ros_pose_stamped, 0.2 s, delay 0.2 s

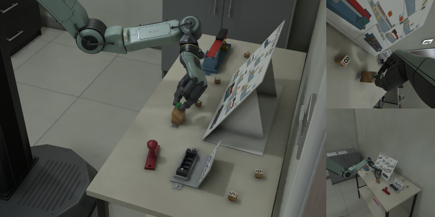R 667 -56 70, -38 -52 -76, 76 -65 7, 3, tips 20 39 148, 21 71 150, 8 52 85, -13 49 75. Base. Camera 900 -1191 911, -20 78 -60, 96 26 2
pose: {position: {x: 0.6669, y: -0.0564, z: 0.0701}, orientation: {x: 0.858, y: 0.381, z: -0.299, w: 0.173}}
gripper: {position: 0.0033}
thumb: {thumb_x: 0.0196, thumb_y: 0.0391, thumb_z: 0.1484}
index: {index_x: 0.0213, index_y: 0.0710, index_z: 0.1498}
middle: {middle_x: 0.0080, middle_y: 0.0520, middle_z: 0.0850}
ring: {ring_x: -0.0134, ring_y: 0.0487, ring_z: 0.0748}
base: {forward: 0.0000, left: 0.0000, turn_left: 0.000}

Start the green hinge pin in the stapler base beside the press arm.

pose: {position: {x: 0.6629, y: -0.0407, z: 0.1151}, orientation: {x: 0.875, y: 0.371, z: -0.270, w: 0.158}}
gripper: {position: 0.0000}
thumb: {thumb_x: 0.0204, thumb_y: 0.0468, thumb_z: 0.1466}
index: {index_x: 0.0222, index_y: 0.0640, index_z: 0.1477}
middle: {middle_x: 0.0080, middle_y: 0.0521, middle_z: 0.0790}
ring: {ring_x: -0.0134, ring_y: 0.0498, ring_z: 0.0703}
